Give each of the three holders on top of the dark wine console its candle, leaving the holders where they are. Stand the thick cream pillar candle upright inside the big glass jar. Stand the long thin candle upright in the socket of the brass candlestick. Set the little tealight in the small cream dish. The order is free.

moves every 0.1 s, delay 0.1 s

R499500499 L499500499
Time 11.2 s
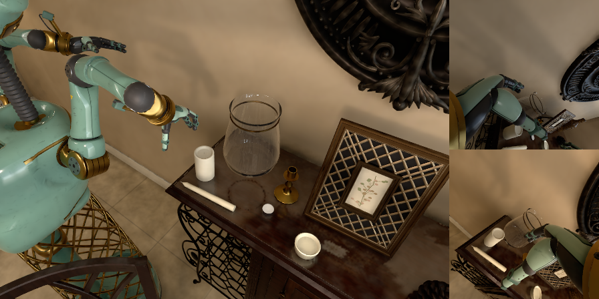C545 R470624390500600500558500581081t513490603i518589604m503590605e418587402 L415600456586503449452469418081t513510603i518411604m503411605e318606479

R499497499 L499497499
R499490499e500491501 L499491499e501491501
R499484499e500483501 L498484499e500483501
R499483499e501480502 L498482499e500481501
R498486499e501486502 L498486499e501486501
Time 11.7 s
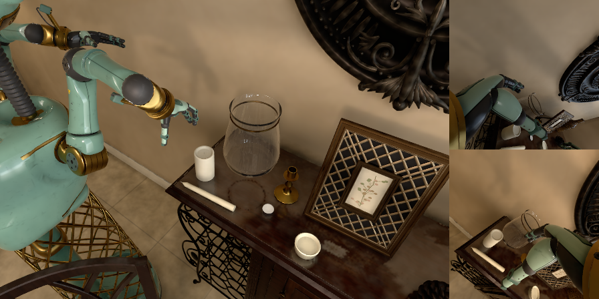C545 R470618390500600500558500581081t513490603i518589604m503590605e418580402 L415594456586503449453468418081t513510603i518411604m503411605e318600479

Re501494502 L499493499e501494501
hold
hold
hold
hold
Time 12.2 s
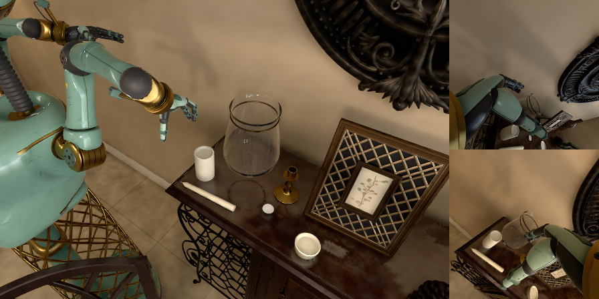C545 R470616390500600500558500581081t513490603i518589604m503590605e418579402 L415592456586503449453468418081t513510603i518411604m503411605e318599479

hold
Re496498496
Re493496492
R500500500501500500500e493496491
R506501505503499499500e500498494
R512505511505499498500
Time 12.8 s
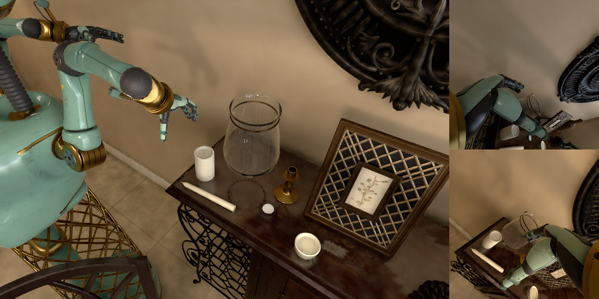C545 R470616390500600501558499581081t513490603i518589604m503590605e416577398 L415592456586503449452468418081t513510603i518411604m503411605e318598479

R516520517507500498500
R518534521509502499500
R517541522509506501500
R514542522508511502500
R510538520507515503500
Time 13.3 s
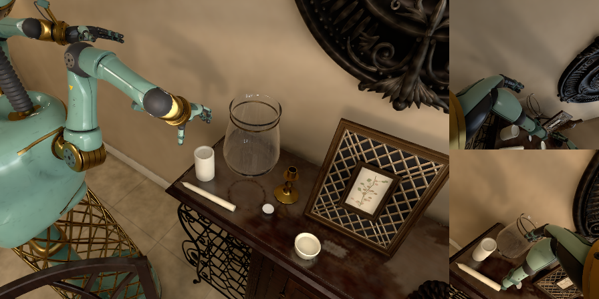C545 R480632402501599515563488577081t513490603i518589604m503590605e423580403 L415592456586503449453468418081t513510603i518411604m503411605e318598479

R507533517506517504500
R504528515505517504500 L497500499
R502524513504518504500
R501520512504518504500
R501518511503518504500
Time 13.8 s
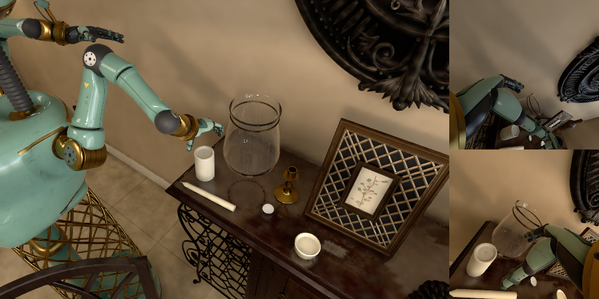C545 R484648411499597525585487552081t513490603i518589604m503590605e425585412 L415592456586503449453468418081t513510603i518411604m503411605e318598479

R501516510503518504500
R500515509503518504500e493506511
R499514509503517504500e491500504
R499512508503517504500e491498501
R498511507502518503500e491498500
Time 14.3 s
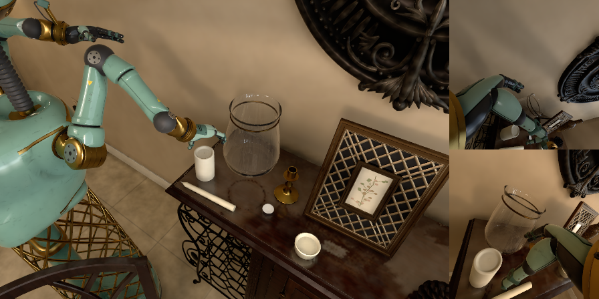C545 R484657417501595530598493520081t513490603i518589604m503590605e421587416 L415592456586503449453468418081t513510603i518411604m503411605e318598479

R498510507502518503500e492497498
R498510507502518504500e495496496
R498509507502518504500e498496495
R497508506502518503500e500496495
R497508506502518503500
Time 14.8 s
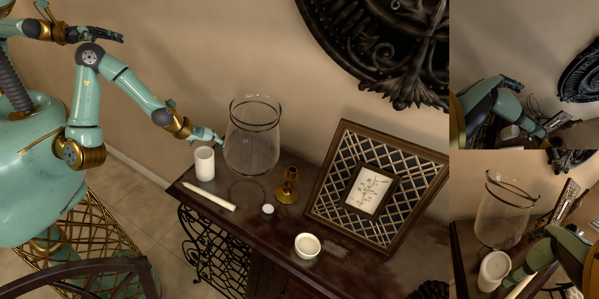C545 R484662422505594533599500485081t513490603i518589604m503590605e418585414 L415592456586503449453468418081t513510603i518411604m503411605e318598479

R497508505502518503500
R497507505501518503500
R496506505501518504500
R496506505502517503500
R497506504502517503500
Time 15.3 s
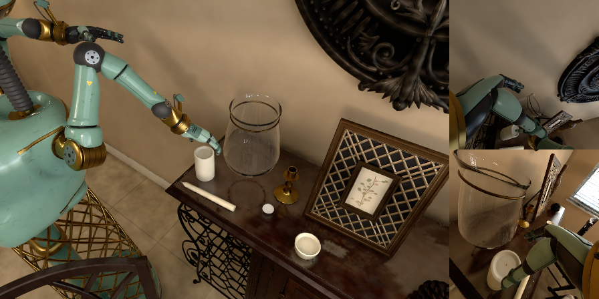C545 R482666425511594532587506452081t513490603i518589604m503590605e419585414 L415592456586503449453468418081t513510603i518411604m503411605e318598479

R497505504501517503500
R497505503501515502500e508503501
R497504502501513502500e507503502
R498504501501510502500e506503503
R498504500501508501500e505503503
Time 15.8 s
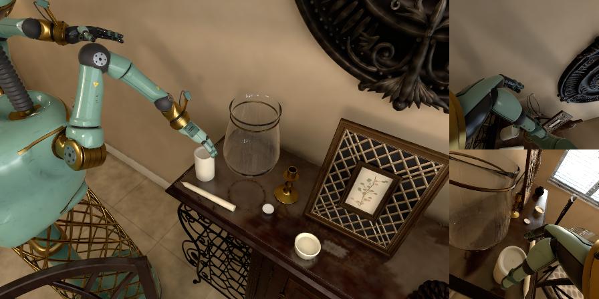C545 R481669427516594530570511429081t513490603i518589604m503590605e421586415 L415592456586503449453468418081t513510603i518411604m503411605e318598479

Re503503502
hold
hold
hold
hold
hold
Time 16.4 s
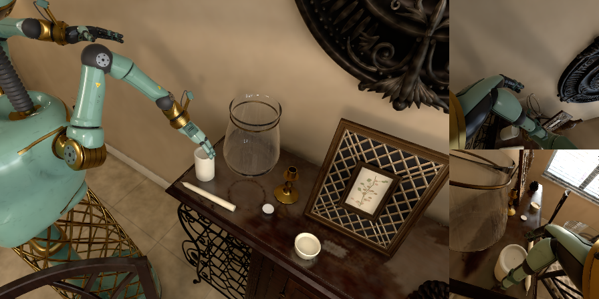C545 R481669428517594530566512426081t513490603i518589604m503590605e422587415 L415592456586503449453468418081t513510603i518411604m503411605e318599479

hold
R500500498
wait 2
R499501499
R499509499501502500500
R499517498501503500500
R500520499500503500500
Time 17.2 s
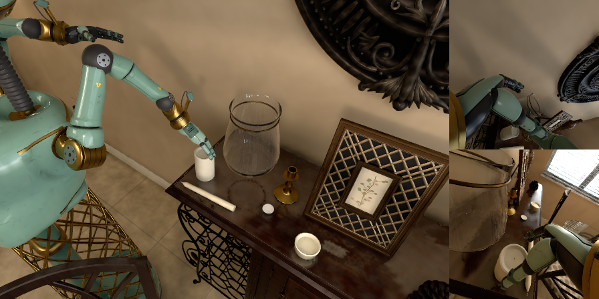C545 R481672427517594530565512425081t513490603i518589604m503590605e422589418 L415592456586503449453468418081t513510603i518411604m503411605e318599479

R500519499
R499515499500502500500
R499511498
R499506498
hold
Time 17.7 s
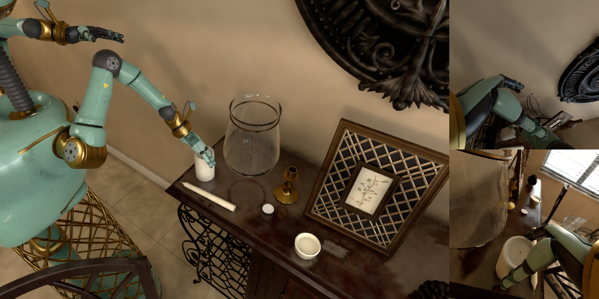C545 R481680428518594530562512423081t513490603i518589604m503590605e423595424 L415592456586503449453468418081t513510603i518411604m503411605e318598479

hold
Rt500504501i500496501m500496500
Rm500495500
Rt500504501i500494501m500495500
Rt500507500i500494500m500495500
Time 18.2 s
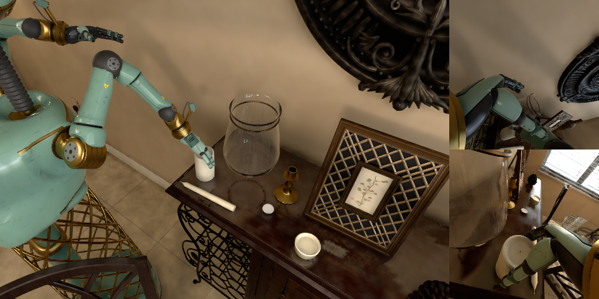C545 R481680427518594530562512423080t513493604i518585605m503586605e423595424 L415592456586503449453468418081t513510603i518411604m503411605e318599479

Rt500506500m500495500
Ri500496500m500495500
Rt500502500i500495500m500495500
Rt500499500i500495500m500495500
Rt500499500i500501500m500495500
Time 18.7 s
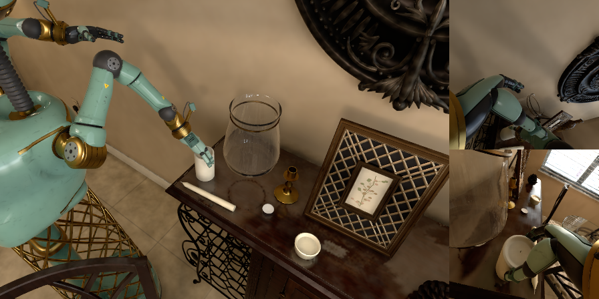C545 R481680427518594529562512423067t513499604i518577605m504578605e423595424 L415592456586503449453468418081t513510603i518411604m503411605e318599479

Ri500501500m500495500
Rt500503500i500499500m499500500
R499500499t500516501i500490500m500497500
Rt501528499i500482499m500492499
Rt502536496i499477498m501488498
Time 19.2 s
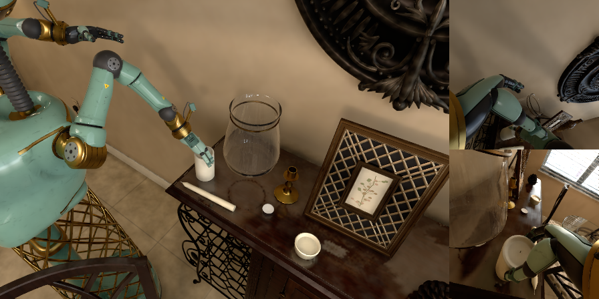C545 R481680427518594529562512423062t513501605i518576605m503576605e423595424 L415592456586503449453468418081t513510603i518411604m503411605e318599479

hold
Rt502534495i499476497m500486498
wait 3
R499489498
R499477498499500500500
R499466497497500499500
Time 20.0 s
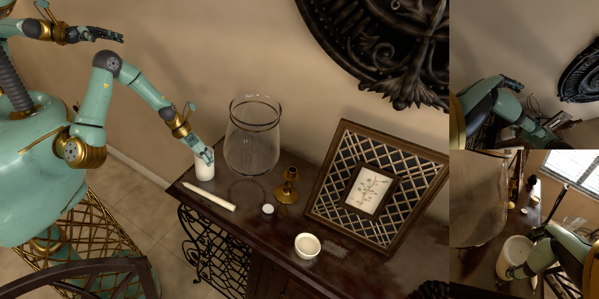C545 R481677427518594529562512423059t513503605i517575605m503574605e422592421 L415592457586503449453468418081t513510603i518411604m503411605e318599479

R499457496495500498500
R499450495492501498500e493481477
R499448495488501498500e494485481
R502447495486500497500e494491488
R505448496485499497500e496496493
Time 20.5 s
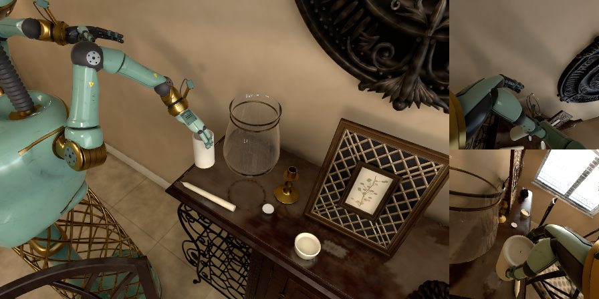C545 R481653425522597514562497421059t513503605i517574605m503574605e416582409 L415592456586503449452469418081t513510603i518411604m503411605e318598479

R508449497485497498500
R511449498486495499500
R515450501488493500500
R519453504491490500500
R522458507496486501500
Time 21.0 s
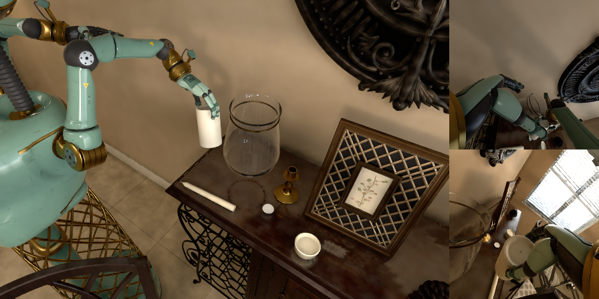C545 R488625424523597492568478431059t513503605i517574605m503574605e419581407 L415592456586503449453468418081t513510603i518411604m503411605e318598479

R525462510501483502500
R525470512504483502500
R523478513506483502500
R520483513508483501500
R519487513510484501500t501533495
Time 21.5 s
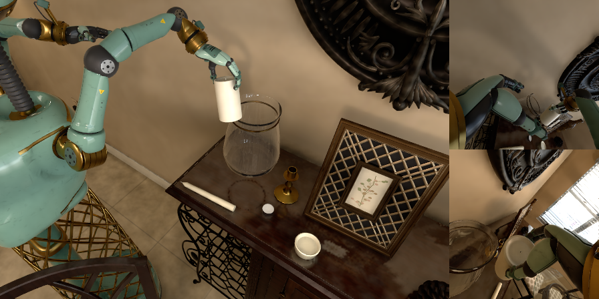C545 R502608431519598503587484454059t513503605i517574605m503574605e432583402 L415592456586503449453468418081t513510603i518411604m503411605e318598479

R517492513511485501500
R516496512511486500500
R515500512511486500500
R513504511510487500500
R510509509509489499500
